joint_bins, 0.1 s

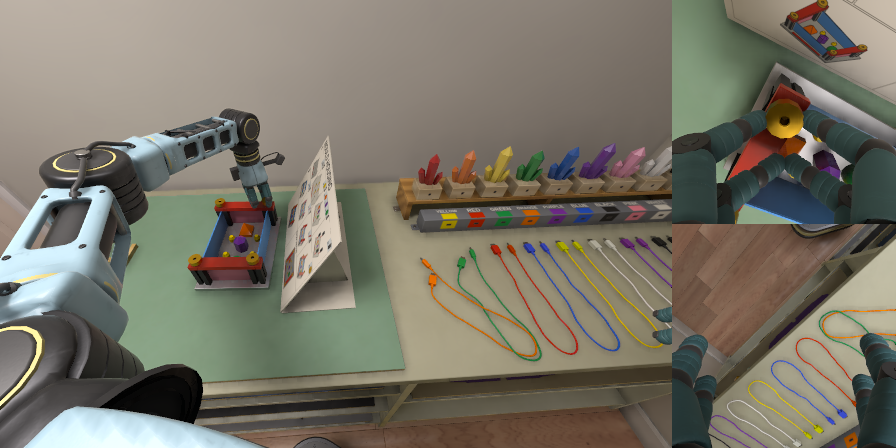R joints -25 118 31 108 115 -85 -46, 431 -339 274, 0 0 -100, 24 97 0, 112, tips 19 -66 131, 19 66 131, -19 66 131, -19 -66 131. L joints 89 59 -98 58 94 -81 56, 541 488 118, 0 0 -100, -56 -83 0, 22, tips 19 19 131, 19 -19 131, -19 -6 127, -19 7 127. Torso joints 701. Base. Head 27 45. Camera 127 37 604, 63 32 -71, 45 -89 0

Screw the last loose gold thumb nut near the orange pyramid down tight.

128 128 128 128 128 128 128 255 128 128 128 128 128 128 128 128 128 128 128 128 129 124 125 119 131 129 81 17 128 128 128 128 128 128 128 128 128 128 129 128 128 128 128 128 128 128
